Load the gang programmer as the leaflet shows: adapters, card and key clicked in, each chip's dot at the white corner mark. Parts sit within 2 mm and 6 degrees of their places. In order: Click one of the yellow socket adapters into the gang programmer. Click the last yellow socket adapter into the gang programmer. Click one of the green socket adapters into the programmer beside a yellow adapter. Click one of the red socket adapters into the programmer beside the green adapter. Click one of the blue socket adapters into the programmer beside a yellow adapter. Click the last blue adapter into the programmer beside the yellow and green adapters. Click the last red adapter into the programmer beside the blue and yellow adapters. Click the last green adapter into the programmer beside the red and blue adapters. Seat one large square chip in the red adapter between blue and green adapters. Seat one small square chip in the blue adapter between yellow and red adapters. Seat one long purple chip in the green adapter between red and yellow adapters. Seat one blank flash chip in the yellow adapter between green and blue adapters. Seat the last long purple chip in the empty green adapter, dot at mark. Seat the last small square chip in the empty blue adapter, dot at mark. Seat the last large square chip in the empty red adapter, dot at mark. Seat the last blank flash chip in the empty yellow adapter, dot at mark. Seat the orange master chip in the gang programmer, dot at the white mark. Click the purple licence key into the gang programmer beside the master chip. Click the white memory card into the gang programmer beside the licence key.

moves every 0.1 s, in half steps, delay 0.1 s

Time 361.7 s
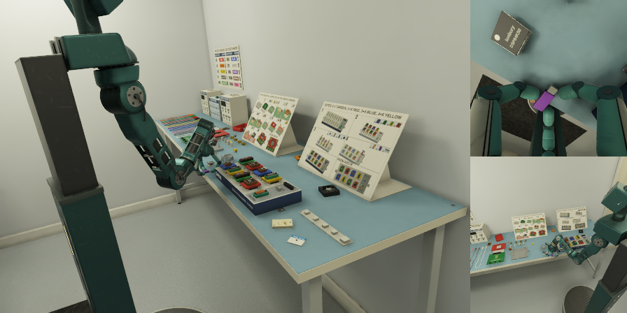C518 R454624580501600501546500411034t500474636i523513636m479512636e430598515

R500454500501498496500i496498498m503498498
R497442499504496486500t500502499
R491452493507488466500t500499500i501501501m499501501
R489468487511482445500t500501500i499499500m501499500
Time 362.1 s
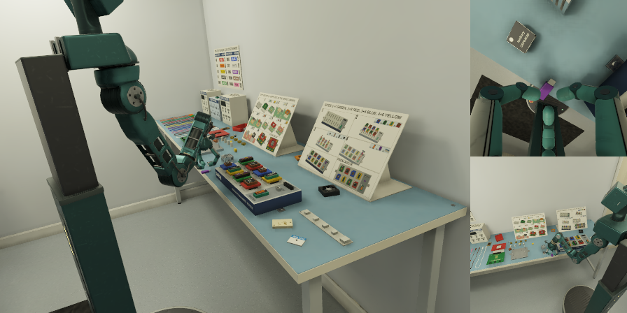C518 R454615580506600502547499412027t500477635i519511635m482510634e431597518

R488478477507478436500t500500501i500500502m499501502
R491484469502476434500t500501500i499499500m501499500
R496494463492476435500t500500501i500500501m499501501
R501504460482474436500
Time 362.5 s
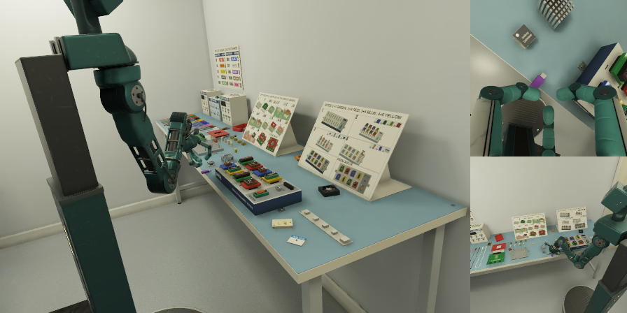C518 R453609575548587511556479420027t500477636i519511636m481511636e420601510

R503512465475472439500
R503518472469472441500
R500520483465472442500
R498520494463472443500
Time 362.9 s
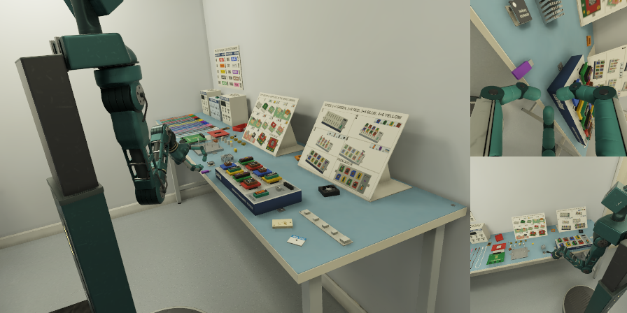C518 R454610568580558512553440440028t500477637i519511636m481511636e413604496

R493520509462470445500
R486522520462468445500
R478522529463468449500
R474524534467470452500
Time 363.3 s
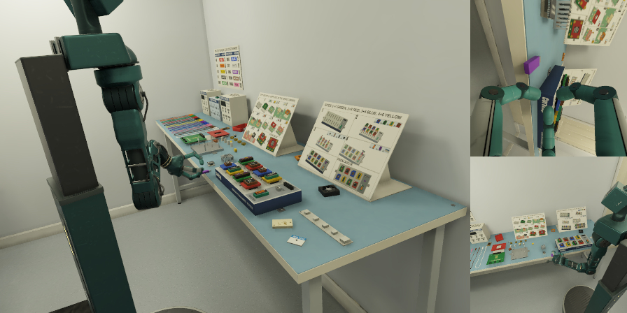C518 R452614569595525520530409472028t500477637i519511636m481511636e412604491

R473524533474476460500
R476526528480482473500
R484524516488488485500
R492520507493492492500
